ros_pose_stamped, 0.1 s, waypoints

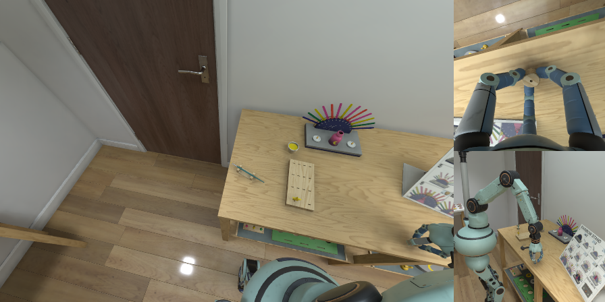R 257 -433 31, 0 0 -100, 69 72 0, 19, tips 0 -16 146, 18 11 146, -15 8 146. Base. Head 12 57. Camera 37 224 756, 53 11 -84, 21 -98 0
pose: {position: {x: 0.2571, y: -0.4334, z: 0.0306}, orientation: {x: -0.372, y: -0.928, z: 0.001, w: 0.001}}
gripper: {position: 0.0193}
thumb: {thumb_x: 0.0000, thumb_y: -0.0157, thumb_z: 0.1456}
index: {index_x: 0.0176, index_y: 0.0105, index_z: 0.1461}
middle: {middle_x: -0.0147, middle_y: 0.0081, middle_z: 0.1458}
base: {forward: 0.0000, left: 0.0000, turn_left: 0.000}
head: {pan: 0.211, tilt: 0.995}

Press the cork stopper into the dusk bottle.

pose: {position: {x: 0.2570, y: -0.4332, z: 0.0450}, orientation: {x: -0.369, y: -0.930, z: 0.002, w: -0.002}}
gripper: {position: 0.0049}
thumb: {thumb_x: 0.0000, thumb_y: 0.0076, thumb_z: 0.1318}
index: {index_x: -0.0128, index_y: -0.0073, index_z: 0.1246}
middle: {middle_x: 0.0148, middle_y: -0.0086, middle_z: 0.1240}
base: {forward: -0.0001, left: 0.0000, turn_left: 0.000}
head: {pan: 0.209, tilt: 0.993}
